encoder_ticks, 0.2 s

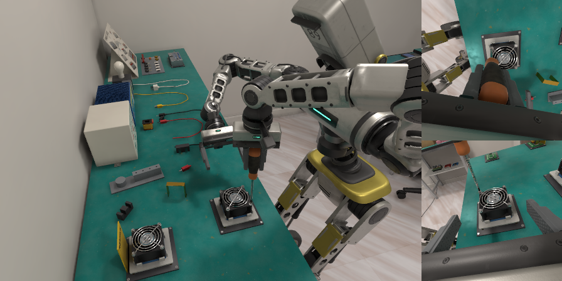R joints 87 68 -103 121 -33 29 -75, 382 -81 125, 11 92 -38, 99 -12 0, 110. L joints 144 18 -124 106 -41 71 126, 364 57 219, 0 0 -100, 89 -45 0, 29. Torso joints 367. Base. Camera 649 517 694, -28 -76 -59, -93 37 -3
3038,2818,880,3429,1676,2373,1198,110,3692,2249,635,3255,1578,2853,3486,29,367,0,0,2048

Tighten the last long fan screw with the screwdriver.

3039,2818,880,3428,1676,2373,1198,110,3635,2282,701,3258,1515,2893,3218,0,367,0,0,2048
